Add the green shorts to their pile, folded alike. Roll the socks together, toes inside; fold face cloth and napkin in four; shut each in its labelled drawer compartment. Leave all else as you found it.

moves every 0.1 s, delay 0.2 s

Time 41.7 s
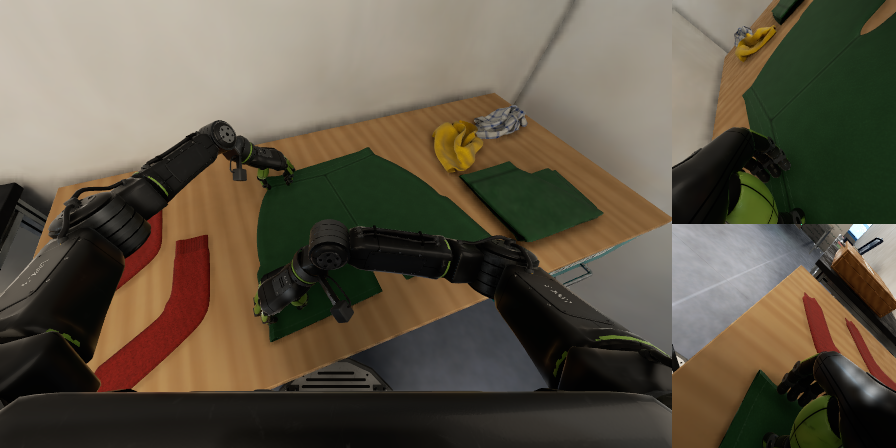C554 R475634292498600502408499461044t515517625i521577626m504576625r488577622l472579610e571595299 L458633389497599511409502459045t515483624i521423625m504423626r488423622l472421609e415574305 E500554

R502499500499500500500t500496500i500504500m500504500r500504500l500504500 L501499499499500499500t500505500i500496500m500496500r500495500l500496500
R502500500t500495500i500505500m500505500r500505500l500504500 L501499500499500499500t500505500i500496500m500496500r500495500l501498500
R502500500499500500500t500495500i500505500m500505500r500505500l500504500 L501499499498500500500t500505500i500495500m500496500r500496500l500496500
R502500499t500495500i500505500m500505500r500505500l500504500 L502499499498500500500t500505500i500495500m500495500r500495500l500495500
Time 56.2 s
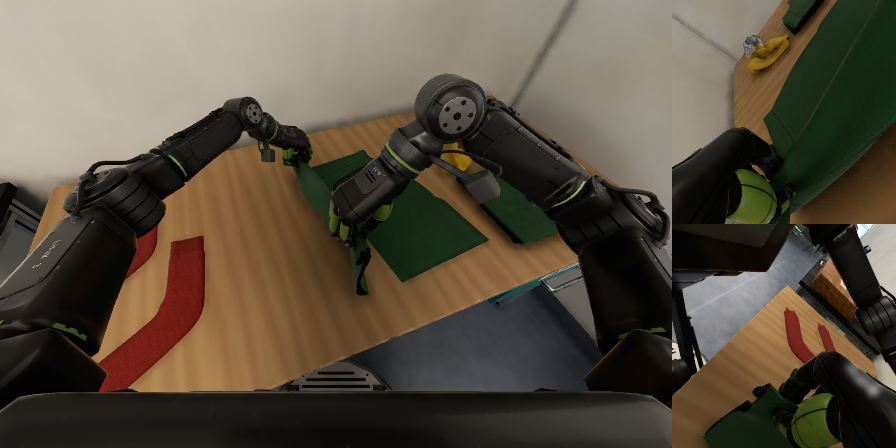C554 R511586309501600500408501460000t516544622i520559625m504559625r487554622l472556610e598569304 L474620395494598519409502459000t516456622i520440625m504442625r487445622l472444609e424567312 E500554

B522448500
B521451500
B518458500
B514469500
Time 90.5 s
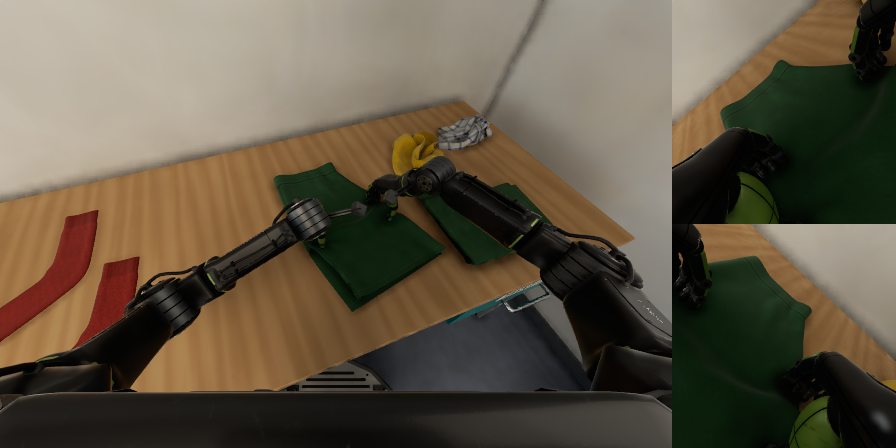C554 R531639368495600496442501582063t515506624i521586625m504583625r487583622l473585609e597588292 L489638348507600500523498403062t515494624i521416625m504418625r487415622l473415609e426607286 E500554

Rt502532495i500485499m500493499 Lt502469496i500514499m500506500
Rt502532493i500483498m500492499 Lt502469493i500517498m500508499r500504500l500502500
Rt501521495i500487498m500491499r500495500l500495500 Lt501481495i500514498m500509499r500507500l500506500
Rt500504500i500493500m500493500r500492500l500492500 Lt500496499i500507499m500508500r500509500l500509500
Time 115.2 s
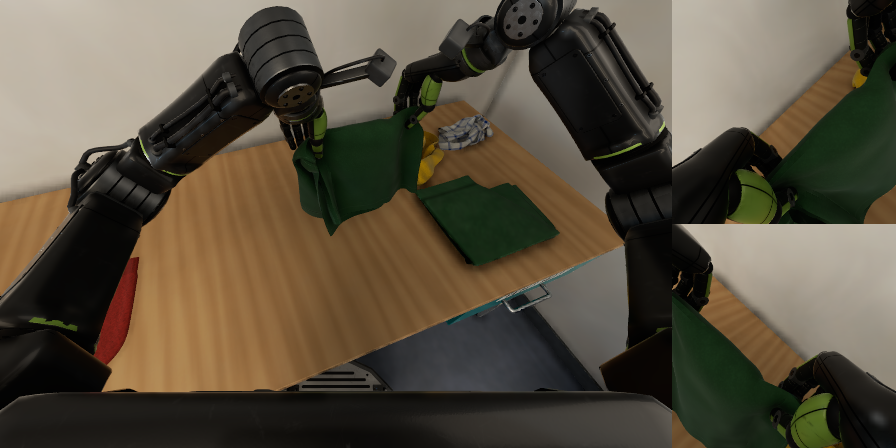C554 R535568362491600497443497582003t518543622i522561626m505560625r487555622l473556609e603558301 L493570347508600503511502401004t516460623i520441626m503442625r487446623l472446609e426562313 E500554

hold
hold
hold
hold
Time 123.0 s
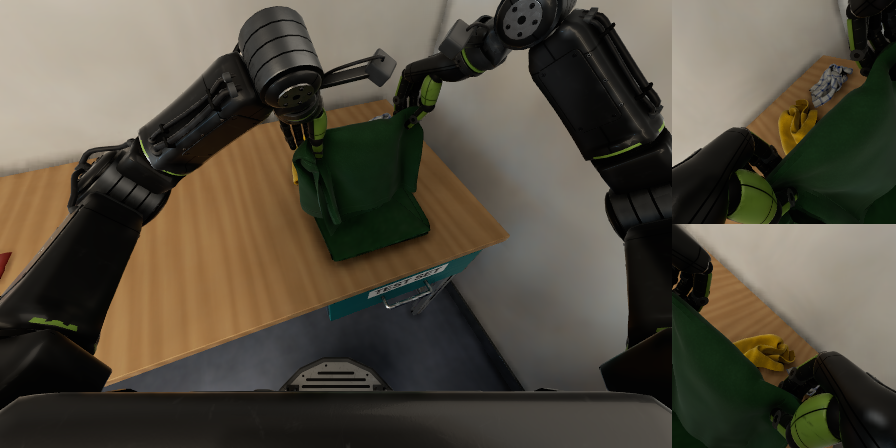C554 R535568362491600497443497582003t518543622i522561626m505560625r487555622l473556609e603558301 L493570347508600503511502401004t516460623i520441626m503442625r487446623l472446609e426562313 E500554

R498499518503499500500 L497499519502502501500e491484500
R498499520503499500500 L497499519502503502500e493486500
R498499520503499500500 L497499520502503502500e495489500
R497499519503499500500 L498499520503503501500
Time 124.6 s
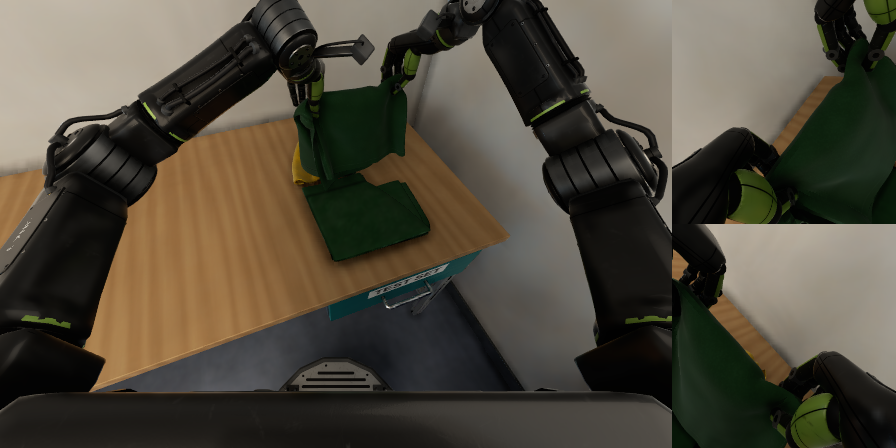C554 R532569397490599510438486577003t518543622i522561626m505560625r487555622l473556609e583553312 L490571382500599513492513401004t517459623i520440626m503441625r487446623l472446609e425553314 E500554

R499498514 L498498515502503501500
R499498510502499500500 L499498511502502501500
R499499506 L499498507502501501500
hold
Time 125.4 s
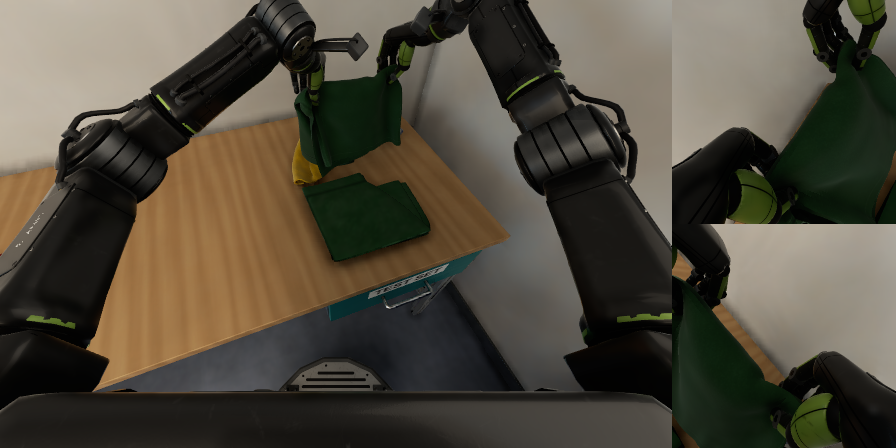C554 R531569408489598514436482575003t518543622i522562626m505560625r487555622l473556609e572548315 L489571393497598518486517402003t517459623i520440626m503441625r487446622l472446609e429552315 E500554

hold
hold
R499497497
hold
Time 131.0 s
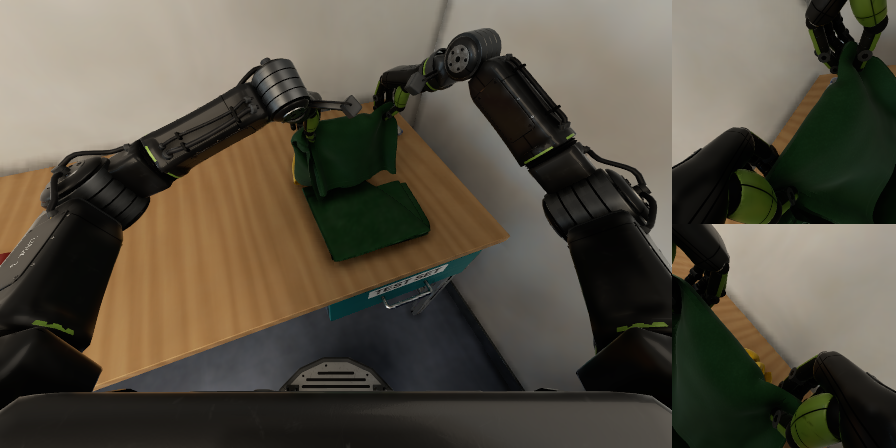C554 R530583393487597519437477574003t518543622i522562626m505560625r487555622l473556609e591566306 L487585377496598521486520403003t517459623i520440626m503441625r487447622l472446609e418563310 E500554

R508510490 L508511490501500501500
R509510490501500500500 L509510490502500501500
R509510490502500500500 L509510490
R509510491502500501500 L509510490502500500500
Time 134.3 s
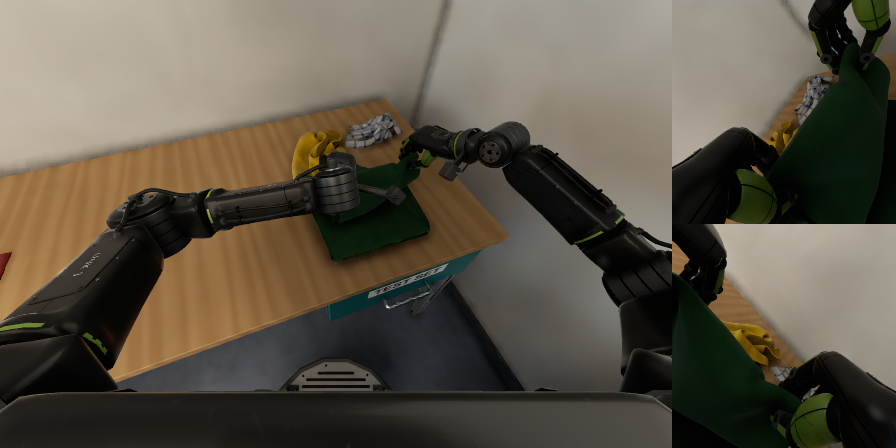C554 R546605376484594529439467572003t518543622i523562626m505560625r487555622l473556609e612580283 L504606360492594532488531406003t517459623i520440626m503441625r487447622l472446609e429579308 E500554

R504511487502501501500 L504510486502499500500
R504511487503501501500 L504509486503498500500e507506498
R504510487503500501500 L503510485503498501500e507506498
R503510486503500501500 L503510486503498500500e506508497
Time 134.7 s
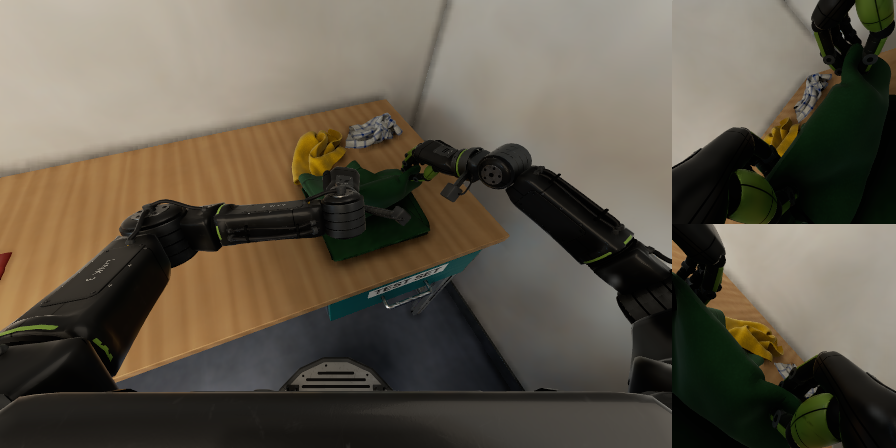C554 R548611370483593532440464572003t518543622i523562626m505560625r487555622l473556609e615582276 L506612354491593536490535407003t517459623i520440626m503441625r487447622l472446609e431583307 E500554

R503510486503501501500 L503510486503498500500
R503510486503501501500m500491496 L503510486503498500500
R503510486503500501500 L503510486503498500500
R503510486503500501500 L502510485504498500500
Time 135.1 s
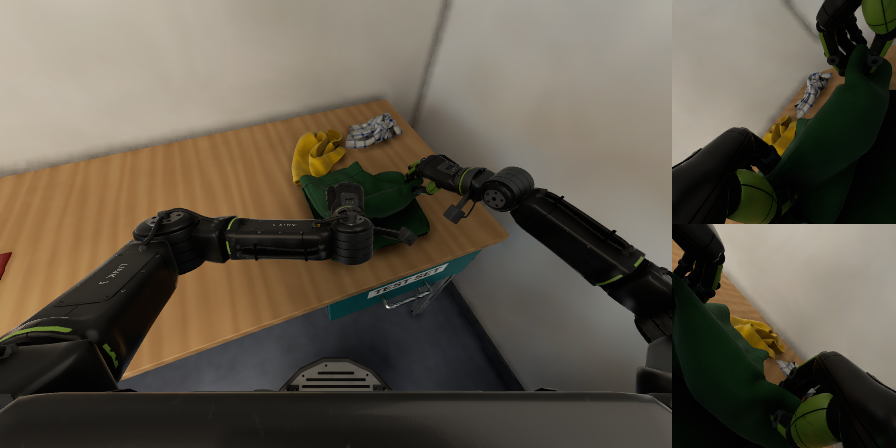C554 R550616365481591536441460570003t518543622i523562626m505560625r487556622l473556609e618583269 L508616349489591539493538408003t517459623i520440626m503441625r487447622l472446609e434586306 E500554

R503510486503501501500 L502510485504498500500
R502510485503501502500 L503510485504498501500
R503510485504501502500 L503510485504498501500
R503509487504501501500 L502509487504498500500
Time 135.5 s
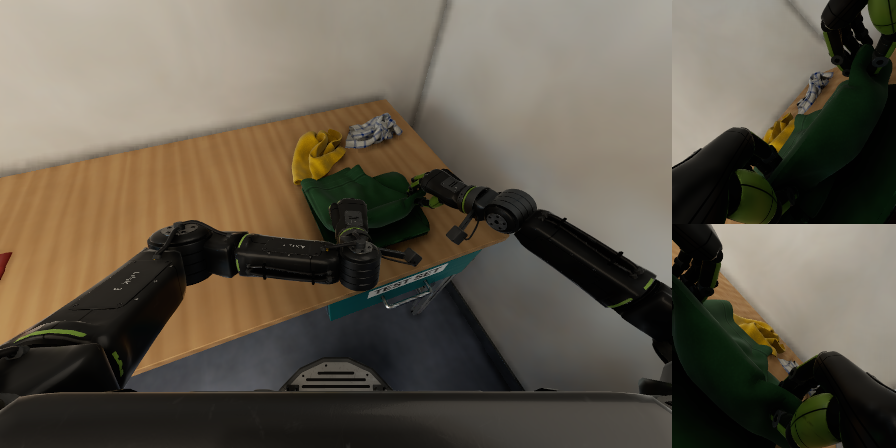C554 R552621359480589541443455569003t518543622i523562626m504561625r487556622l473556609e620584262 L509622343488589544496544410003t517459623i520440626m503441625r487447622l472446609e437591303 E500554

R502507489503501501500 L501508489503498500500e507505497
R501505491503501501500 L501506491503499500500
R500503493502501501500 L501503493503499500500
R500501496501500501500 L500502495
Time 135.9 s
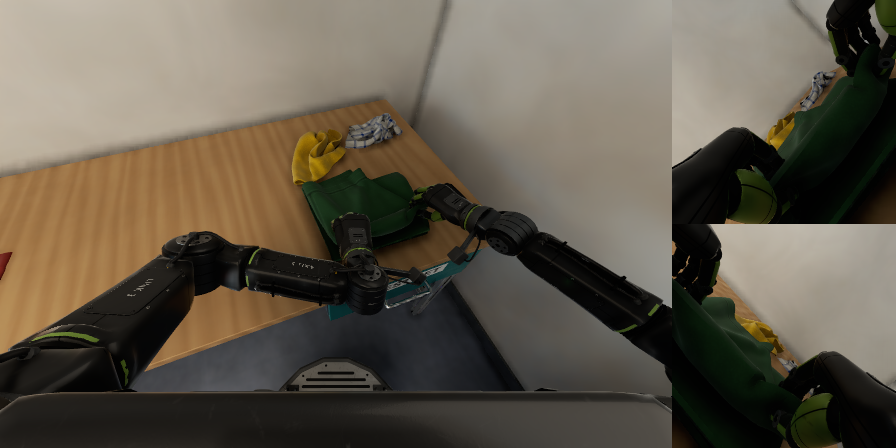C554 R553625354478586546445450567003t518543622i523562626m504561626r487556622l473556609e621587255 L511626338485586549498549413003t517459623i520440626m503441625r487447622l472446609e440594301 E500554

hold
L499500499500500500500
hold
R499499499
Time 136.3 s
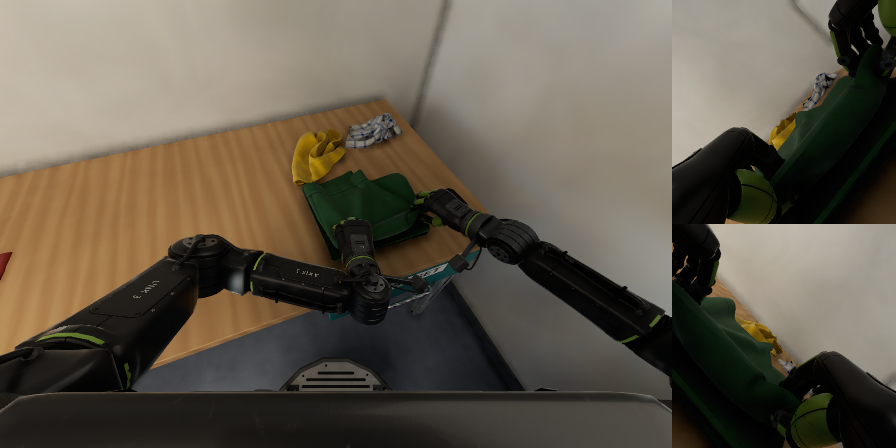C554 R554626352477585548446448566003t518543622i523562626m504561626r487556622l473556609e621587253 L511627336485585551499552414004t517459623i520440626m503441625r487446622l472446609e442595301 E500554

R498501498 L498501497
R498503496 L498502496
R498504496 L498503495
R497503496 L498503495
hold
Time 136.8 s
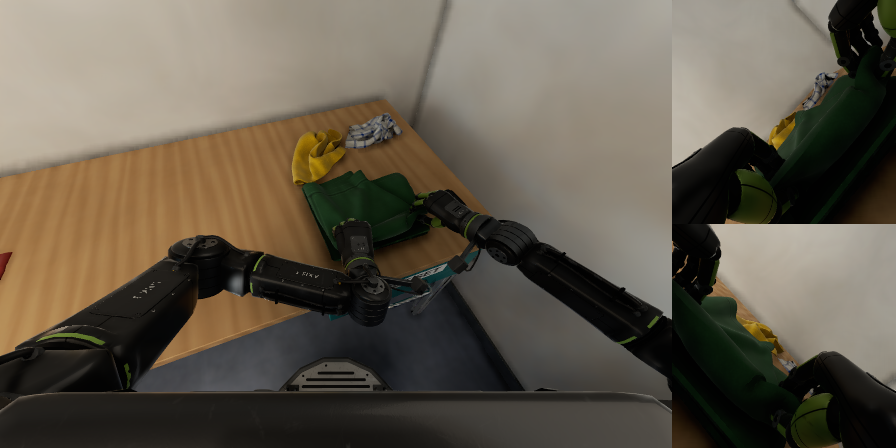C554 R553627352477585548446448566003t518543622i523562626m504561625r487556622l473556609e621588252 L511628336485585551499552414004t517459623i520440626m503441625r487446623l472446609e442596300 E500554

L498501498
R499499499
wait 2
Lt502476489i500519493m501509497
Rt500521490i498481493 Lt501480491i500517494m501508497
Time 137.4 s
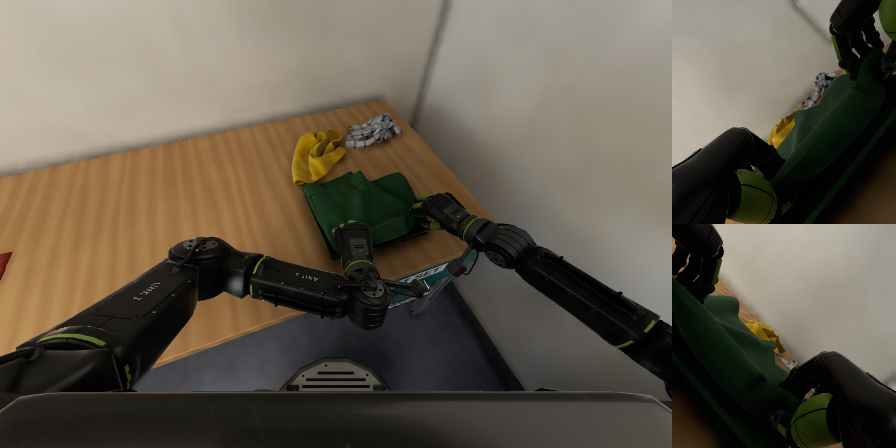C554 R553628351477585548446448566003t518543622i523562626m504561625r487556622l473556609e621589252 L511628335485584551499552415004t517459623i520439626m503441625r487446623l472446609e442596300 E500554

Rt500520490i498482493m500491496 Lt501481492i500516494m501507497
Rt499514494i498485495m500493497r501500499l499501500 Lt500487495i501513496m501505498r500500499l500498500
Rt498501500i498492498m500496499r501502499l499504500 Lt499497499i501506498m501502499r500497499l500495500
Rt497492502i499496499m500498500r500504499l500505500 Lt498505501i501502499m501500500r500495499l500494500
Rt497492502i499497499m500499500r500504500 Lt497505501r501495500l500494500
Rt497494501m500499499l500502500 Lt497504500m500499500
Rt498493500i500502499m500503499r500504500l500504500 Lt498505500i500499499m500496500r500495500l500495500
Ri500503500 Lt498505500
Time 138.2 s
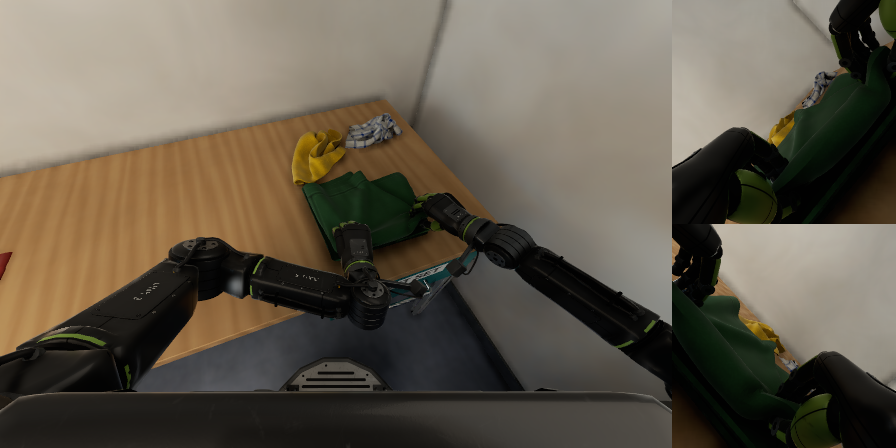C554 R553628351477585548446448566009t516535624i521560626m504560626r487559621l473561609e621589252 L511628335485585551499552414010t516465625i521439626m504441625r487442622l472440609e442596300 E500554

Rt500496500l500503500 Lt499504500m500497500
Rt501500500 Lt500502500i499500500
Rt501499500i500504500m500503500r500504500l500504500 Lt500504500i499497500m500495500r500497500l500497500
R499498499 Lt500504500i499497500
Lt501504500i500497500m500496500
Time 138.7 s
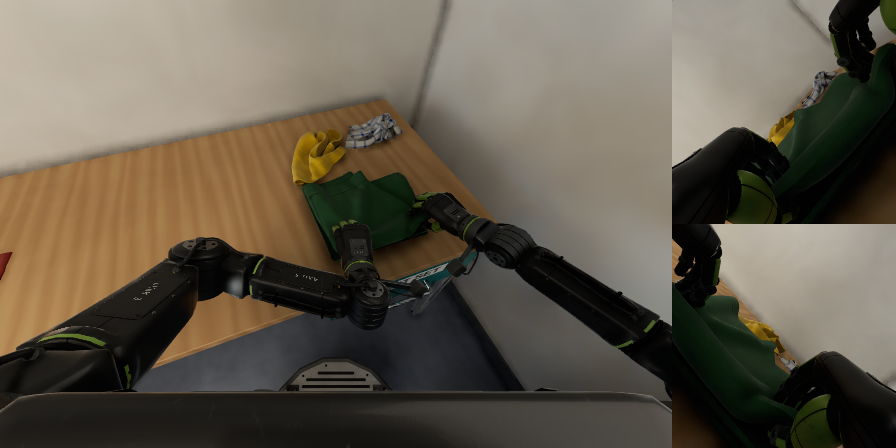C554 R553628351477585548446448566019t514528624i521562625m504563625r487563621l473565609e621589252 L511629335485585551499551414018t514470624i521437625m504437625r487437622l472435609e442596300 E500554

Lt501504500
Rt500497500i500504500m500504500r500503500l500503500 L499499499t501507500i501497500m500498500r500496500l500496500
R499498499 L499498499t501507500
Lt501507500
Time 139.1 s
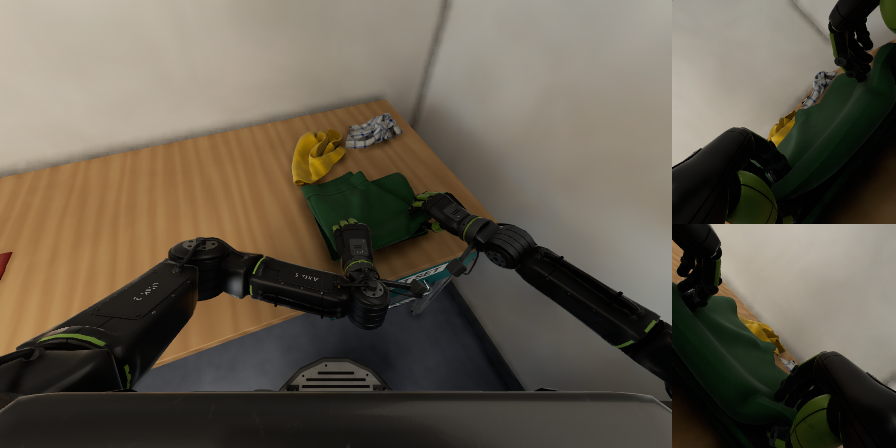C554 R553628351477585548446448566023t515528624i521566625m504565625r487567621l473568609e621589252 L511629335485585551499551414025t515472624i521433625m504432625r487434622l472432609e442596300 E500554

hold
Rt500496500i500503500m500503500r500504500l500504500 Lt500507500i500497500m500497500r500497500l500496500
R499498499 Lt500507501
L499499499t500507501
L499499499
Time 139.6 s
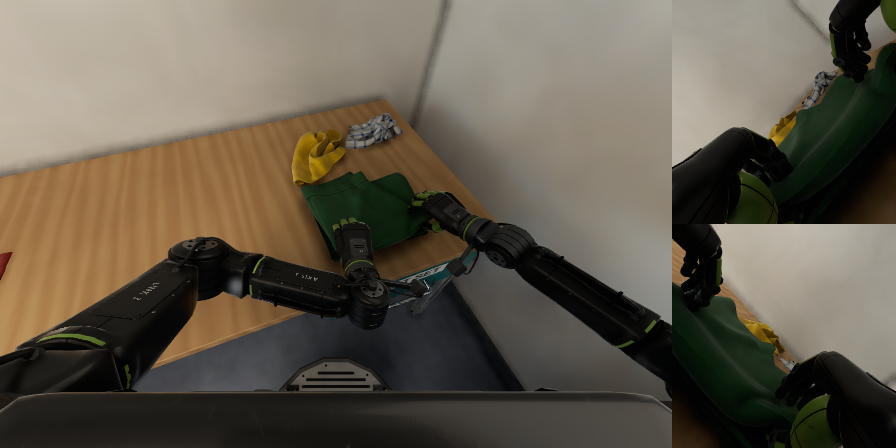C554 R553628351477585548446448566030t515524624i521570625m504570625r487570621l473572609e621589252 L511628335485585551499551414032t515478623i521430625m504430625r487430622l472428609e442596300 E500554

Rt500496500i500504500m500504500r500503500l499504500 Lt500508501i500496500m500496500r500496500l500497500
R499498499 Lt500508500
L499499499
Lt500508500
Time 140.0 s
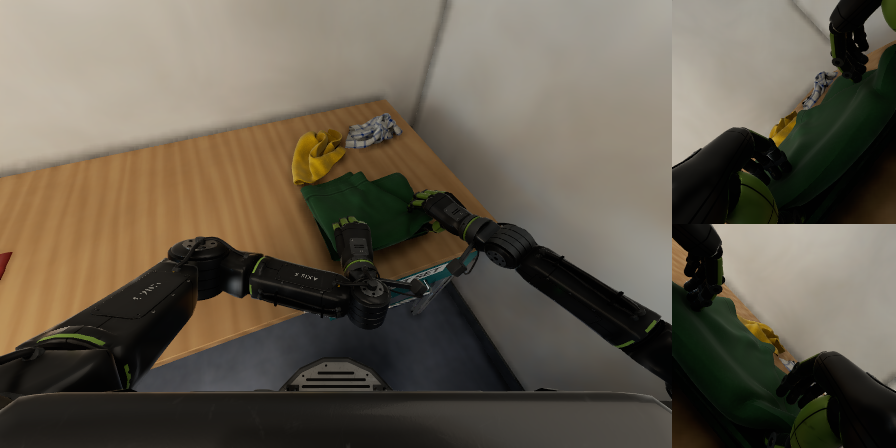C554 R553628351477585548446448566037t515521624i521573625m504573625r487574621l473575609e621589252 L511628335485585551499551414038t515481624i521427625m504427625r487427622l472424609e442596300 E500554

R499498499t501497500i500503500m500503500r500504500l500503500 Li500497500m500497500r500497500l500496500
R499495499 L499496499t500499500
R500491498t500495500i500505500m500505500r500506500l500505500 L499492498t500500501i500494500m500494500r500494500l501494500
R501484497t500496500i500504500m500504500l500504500 L499484496m500496500
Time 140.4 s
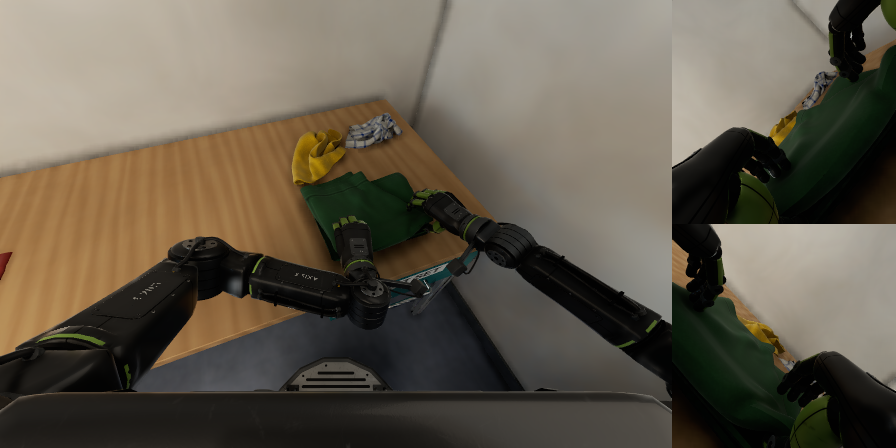C554 R553628351477585548446448566043t514518624i521576625m504576625r487576621l472578609e621589252 L511628335485585551499551414049t515488624i521424625m504424625r487424622l472422609e442596300 E500554

R501478495t500495500i500505500m500505500r500504500l500505500 L499478495t500503500i500495500m500495500r500495500l501496500
R502475494501501500500t500496500i500504500m500504500r500503500 L499475493l500497500
R504477493 L499475491499501500500e502501499
R506480490500502502500 L495476489498502500500e498514489
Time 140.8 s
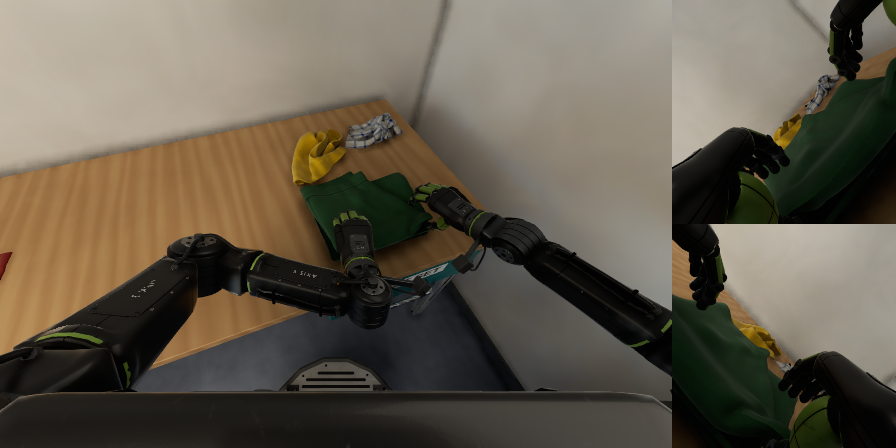C554 R553623350477585548446448566053t515513624i521581625m504581625r487582621l472584609e623586251 L511623334485585551499552414055t515489625i521418625m504418625r487418622l473416609e442595301 E500554

R509482487501504503500 L490478487497503501500e494523480
R511486485501504502500 L487480486497504501500e494526476
R512487484501503502500 L486482485498503501500e496525474
R512488484500502502500 L485483485499503501500e499523474
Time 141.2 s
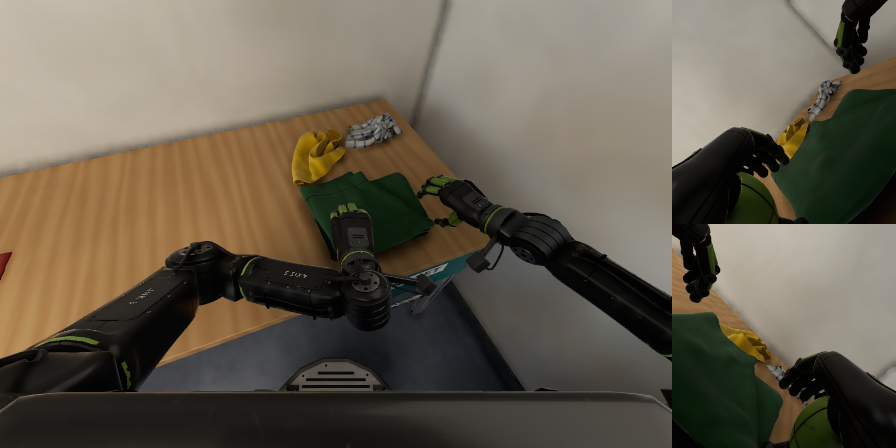C554 R556614347477584549449446567059t515510624i521584625m504584625r487584621l472587609e626581246 L509613330486586549497549413060t515491624i521416625m504416625r487416622l473413609e441600297 E500554

R512489484500502502500 L485484485499503501500e501521474
R511491486501502502500 L486486486499502501500e504518476
R509492488501502501500 L488487488499501501500e506514479
R507494491500502501500 L491491491499501501500e505510485
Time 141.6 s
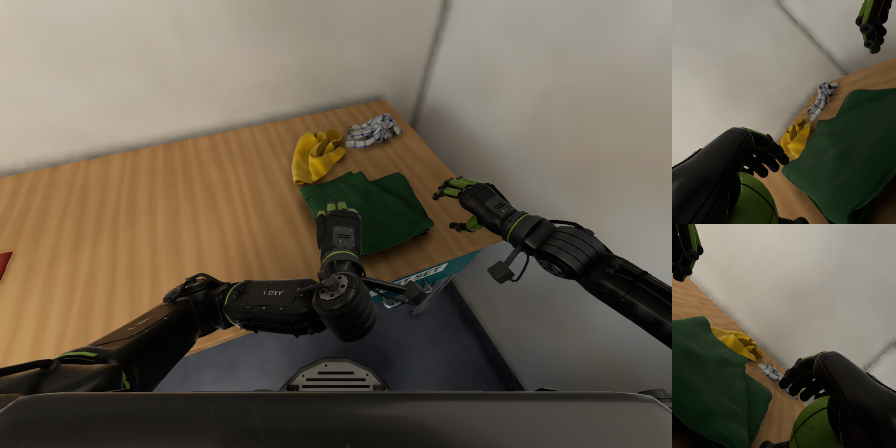C554 R563608340476583551455444569060t515510624i521584625m504584625r487584621l472587609e629574238 L503604323487588547491546412060t515491624i521416625m504416625r487416622l473413609e439610286 E500554

R505496493 L493494493e504507490
Le503503495
L498498499500500500500
R499499500
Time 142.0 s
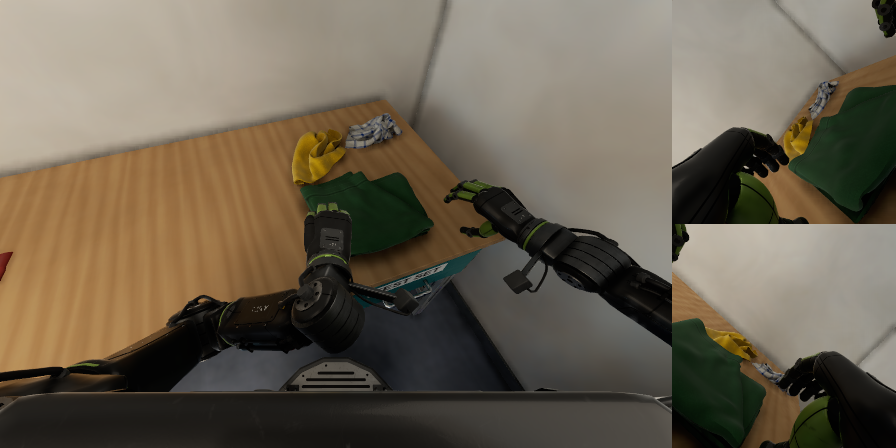C554 R566605336476582552458443570060t515510624i521584625m504584625r487584621l472587609e630571232 L499600319487588545489544411060t515491624i521416625m504416625r487416622l473413609e441615279 E500554

hold
hold
hold
B500502502
B501510508
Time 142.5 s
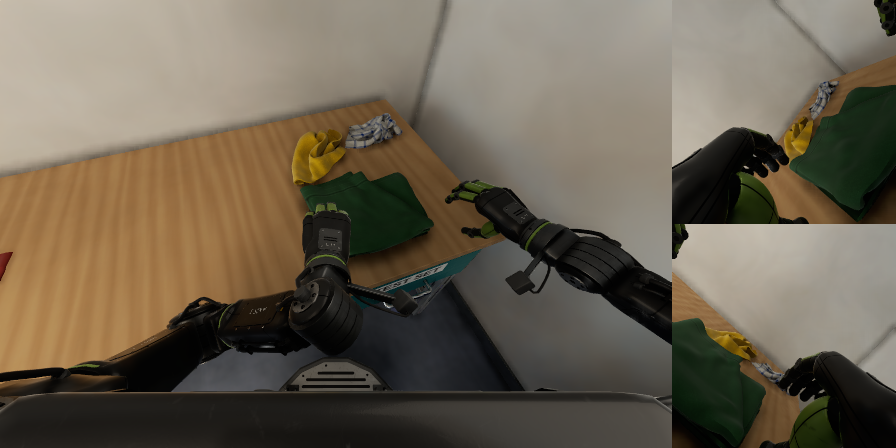C554 R567605335476582552458443570060t515510624i521584625m504584625r487584621l472587609e630571231 L498600318487588545489544411060t515491624i521416625m504416625r487416622l473413609e441615278 E500554

B502521516
B503532525
B503541533
B503549539
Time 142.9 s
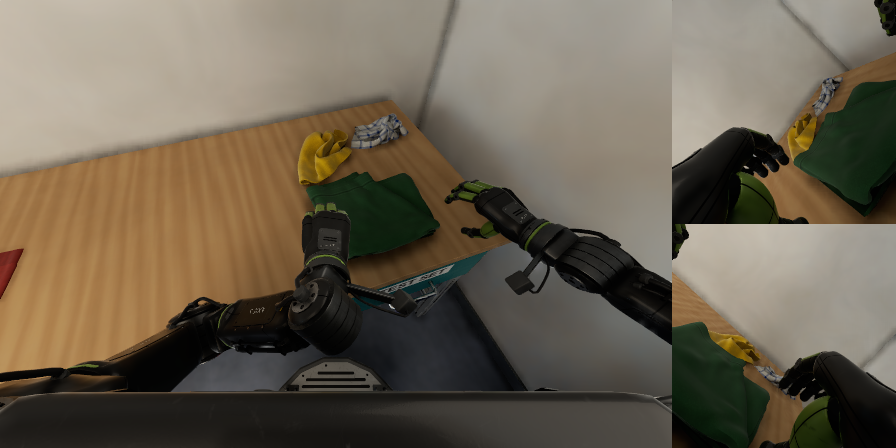C554 R566606336476582552458443570060t515510624i521584625m504584625r487584621l472587609e627571233 L498600319486588545488544411060t515491624i521416625m504416625r487416622l473413609e437615278 E500554

B504556544
B504561548
B504564551
B504565552
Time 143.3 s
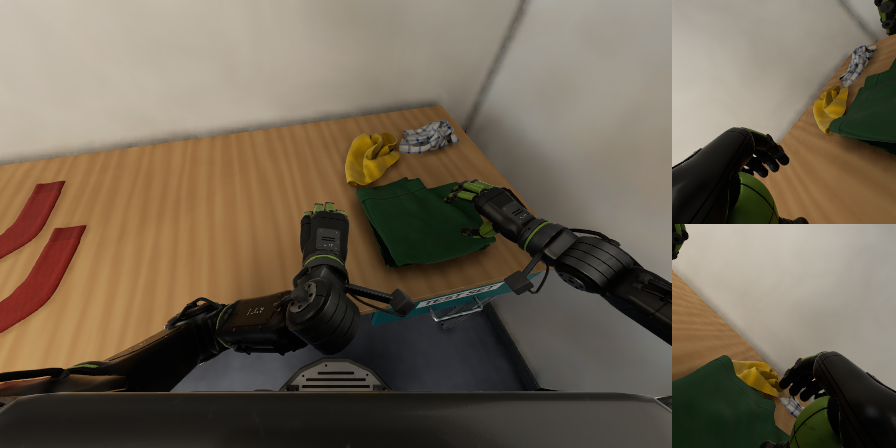C554 R566605335476582552458443570060t515510624i521584625m504584625r487584621l472587609e630571231 L498600318487588545489544411060t515491624i521416625m504416625r487416622l473413609e440615278 E500554

B504565552
B503563550
B503558546
B503552541
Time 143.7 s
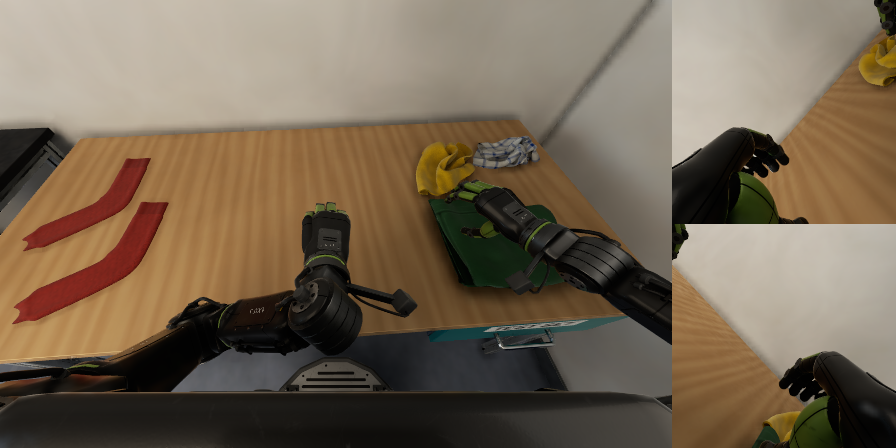C554 R567605335476582552457443570060t515510624i521584625m504584625r487584621l472587609e630571231 L498600318487588545489544411060t515491624i521416625m504416625r487416622l473413609e441615278 E500554

B503544536
B503536529
B502526521
B501515512
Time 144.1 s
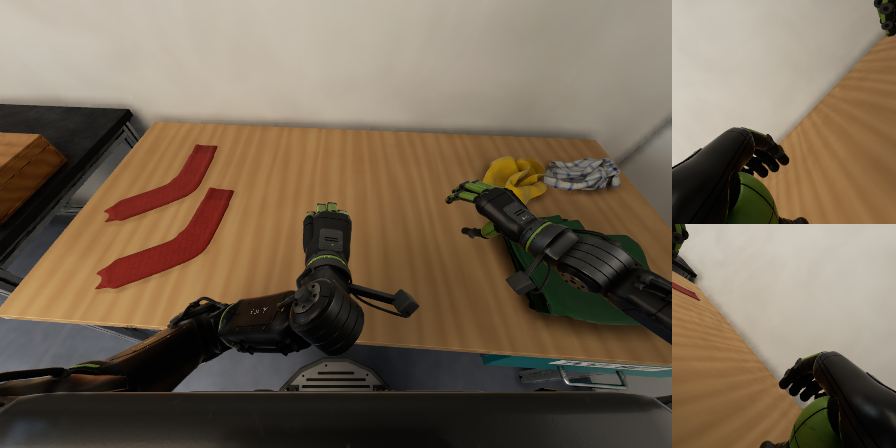C554 R567605335476582552457443570060t515510624i521584625m504584625r487584621l472587609e632570231 L499600318487588545489544411060t515491624i521416625m504416625r487416622l473413609e443615278 E500554

B501506505
B504506506
B509514513
B515524522
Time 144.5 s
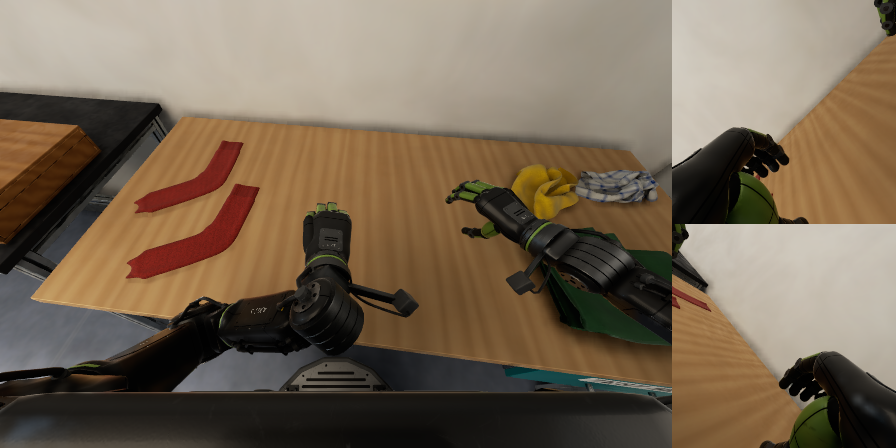C554 R567605335476582552457443570060t515510624i521584625m504584625r487584621l472587609e632570231 L499600318487588545489544411060t515491624i521416625m504416625r487416622l473413609e443615278 E500554

B520533530
B523541537
B526548543
B529552548
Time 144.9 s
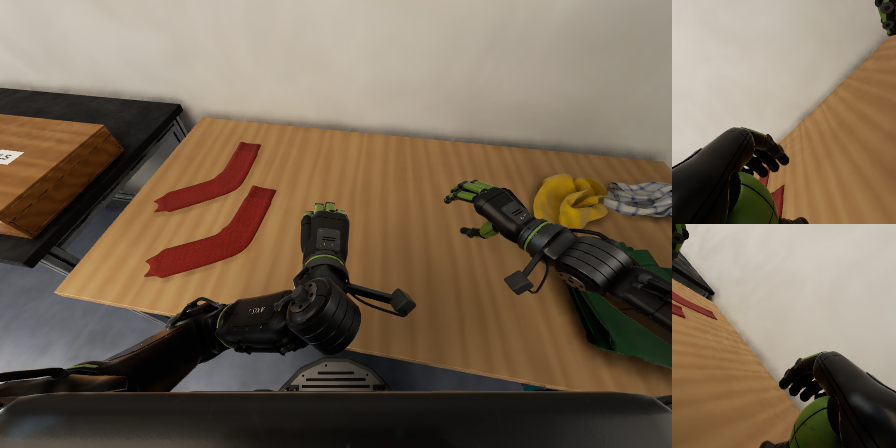C554 R565605336476582552458443570060t515510624i521584625m504584625r487584621l472587609e628571233 L497600319486588546489544411060t515491624i521416625m504416625r487416622l473413609e438615279 E500554

B531555551
B531557552
B531558552
B531556551
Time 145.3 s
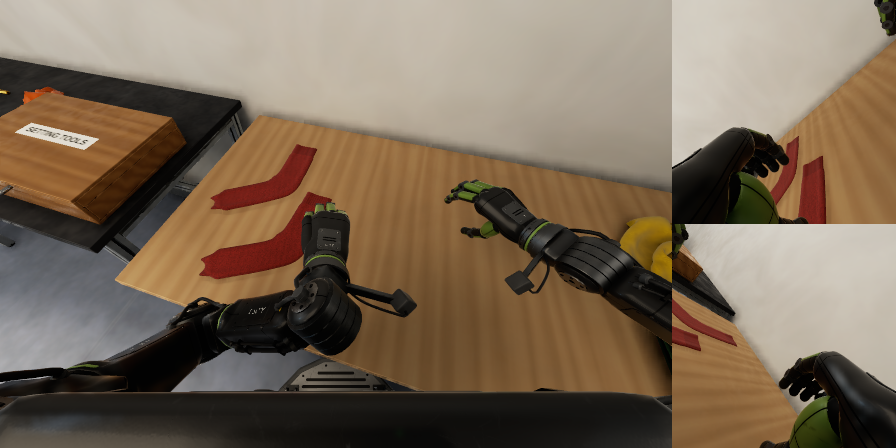C554 R566605335476582552458443570060t515510624i521584625m504584625r487584621l472587609e630571232 L498600318487588545489544411060t515491624i521416625m504416625r487416622l473413609e440615278 E500554

B530553549
B527549545
B524543540
B520536533
